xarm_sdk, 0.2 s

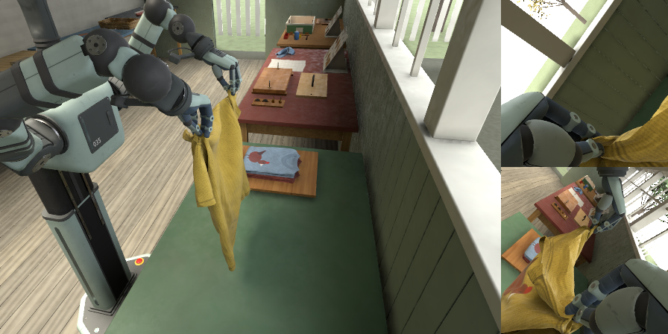R 523 -181 1297, 4 17 -99, 16 97 17, 0, tips 8 41 102, 18 39 104, 5 48 108, -11 38 103. L 528 66 1293, 22 -1 -98, -97 9 -22, 0, tips 13 -36 105, 18 -45 106, 5 -42 106, -11 -38 102. Base. Camera 765 -716 1610, -19 80 -58, 98 22 -2
right.set_servo_cartesian([522.7, -181.3, 1297.1, 170.1, 0.8, 170.3])
right.set_gripper_position(0)
right.move_thumb(8.3, 41.0, 102.4)
right.move_index(17.7, 38.7, 104.3)
right.move_middle(5.0, 47.6, 108.0)
right.move_ring(-10.6, 37.8, 102.7)
left.set_servo_cartesian([528.4, 65.6, 1292.7, -167.4, 0.6, -95.2])
left.set_gripper_position(0)
left.move_thumb(13.0, -35.8, 104.6)
left.move_index(18.2, -44.9, 106.3)
left.move_middle(5.0, -42.4, 105.8)
left.move_ring(-10.6, -37.9, 102.1)
base.move(0.0, 0.0, 0.0)

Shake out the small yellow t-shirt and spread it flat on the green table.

right.set_servo_cartesian([523.1, -181.2, 1296.2, 170.2, 0.8, 170.2])
right.set_gripper_position(1)
right.move_thumb(17.7, 71.5, 82.1)
right.move_index(15.1, 19.9, 93.8)
right.move_middle(4.0, 30.1, 98.4)
right.move_ring(-10.6, 37.7, 102.6)
left.set_servo_cartesian([528.7, 65.5, 1292.3, -167.5, 0.7, -95.2])
left.set_gripper_position(1)
left.move_thumb(18.6, -72.0, 81.2)
left.move_index(15.4, -20.0, 93.4)
left.move_middle(3.9, -31.1, 99.3)
left.move_ring(-10.5, -37.9, 102.1)
